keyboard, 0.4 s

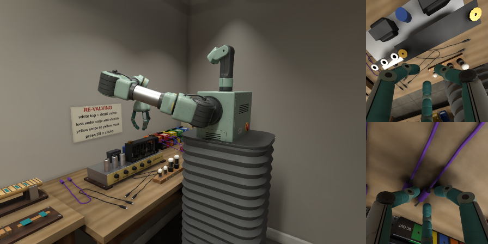R 144 463 1656, -20 97 12, -50 0 -87, 32, tips 0 -24 147, 20 12 147, -21 12 147. L -225 217 1062, 0 100 0, 52 0 86, 31, tips 0 24 147, 20 -12 146, -20 -12 146. Base. Camera 482, 0 17 98, 100 -1 0

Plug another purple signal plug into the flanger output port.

R> f4 x14 thumb 0 7 1 index -5 -3 0 middle 6 -4 0
